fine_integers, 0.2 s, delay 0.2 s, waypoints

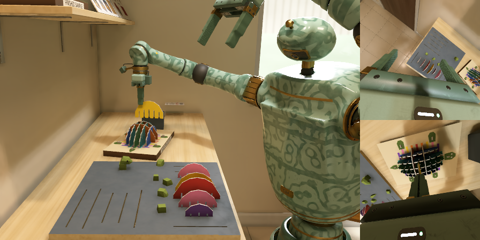R 466 -584 195, 1 1 -100, -57 -82 -1, 2. L 522 107 473, 53 0 -85, 0 -100 0, 110. Base. Camera 916 751 490, -42 -87 -26, -90 43 2
46575,-58384,19542,-29847,9323,-44,174,52191,10653,47306,-30167,-12,-8649,11000,0,0,0

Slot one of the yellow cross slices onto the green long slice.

46961,-63654,17942,-29863,9703,-148,1,52192,10718,47313,-30247,14,-8512,11000,-99,-53,-7
